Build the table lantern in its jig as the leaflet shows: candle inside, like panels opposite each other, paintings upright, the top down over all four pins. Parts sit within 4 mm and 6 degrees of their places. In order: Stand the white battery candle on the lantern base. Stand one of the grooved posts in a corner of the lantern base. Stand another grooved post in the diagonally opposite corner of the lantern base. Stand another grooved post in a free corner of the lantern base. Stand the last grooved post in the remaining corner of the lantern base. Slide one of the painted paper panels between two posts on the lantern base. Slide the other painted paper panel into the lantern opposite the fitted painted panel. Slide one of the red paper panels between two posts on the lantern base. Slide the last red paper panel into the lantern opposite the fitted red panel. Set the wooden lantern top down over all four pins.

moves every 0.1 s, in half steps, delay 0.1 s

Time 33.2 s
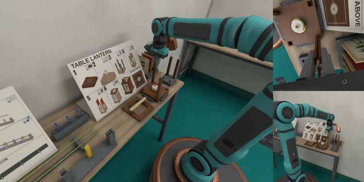C541 R534614436500600501424500565014

hold
hold
R500498498
hold
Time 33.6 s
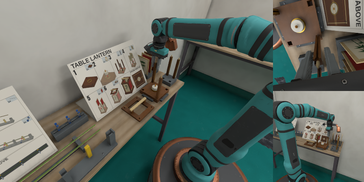C541 R534615436500600500424500565026

hold
hold
R502476498
R502454498
R504426500
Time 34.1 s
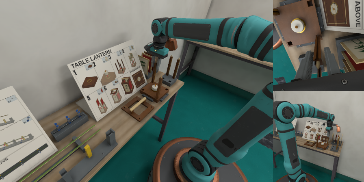C541 R534612436500600501424500565026

R510414506
R531420523
R555436541500500500506
R579460560
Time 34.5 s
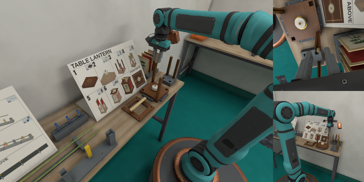C541 R537601438500600501424500565026

R596476572
R606488581500500500500
R606498581
R588520566
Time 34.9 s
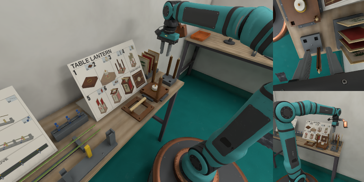C541 R551597449500600500424500565032

R567546550
R541566529
R522574515
R508570504
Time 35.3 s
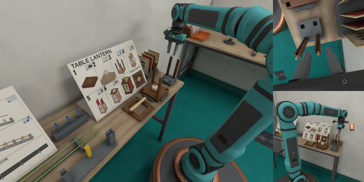C541 R561606458500600500424500565032

R502558498
R502538498
hold
R500506498
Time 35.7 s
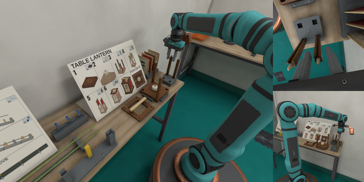C541 R562613458500600500424500565032

hold
hold
hold
R500498498500500500468
hold
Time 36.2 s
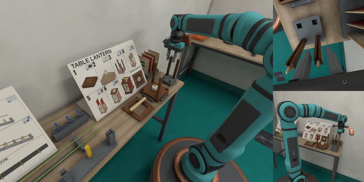C541 R562614458500600500424500565032

hold
hold
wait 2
R500478498
R500458496
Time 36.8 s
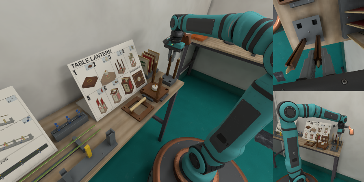C541 R562614458500600500424500565014

R500438490
R498432482500502500500
R497444476500510500500
R495458472500524500500
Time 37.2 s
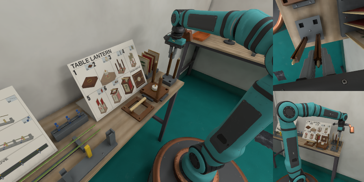C541 R561604456500600501425500566014

R493476460500548500500
R491484448500572500500
R488490430500590500500
R486492416500602500500
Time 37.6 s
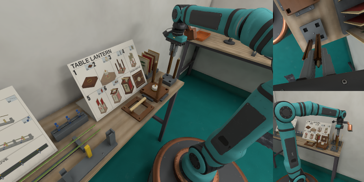C541 R560601449500600501450500587014

R484494406498606500500
R482494402498610500500
R482494402498610500500
R482496406498608500500
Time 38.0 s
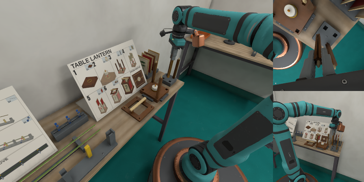C541 R558601436501600500500500600014

R486496420500602502500
R490500436500592502500
R493506450500570502500
R495514460498546500500
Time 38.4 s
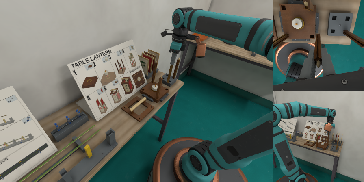C541 R555601424500600501552499585014

R495524468498524500500
R497530476
R498526484
hold
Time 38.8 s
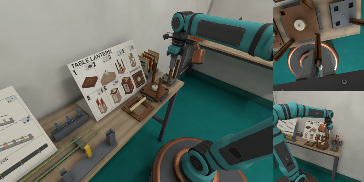C541 R555605419501600500564500577014

hold
hold
hold
R500506500
R500514500
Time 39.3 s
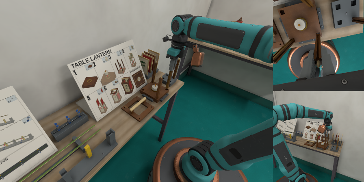C541 R554606419500600500564500577014

R500520500
R500520500
R500522498
R500524498
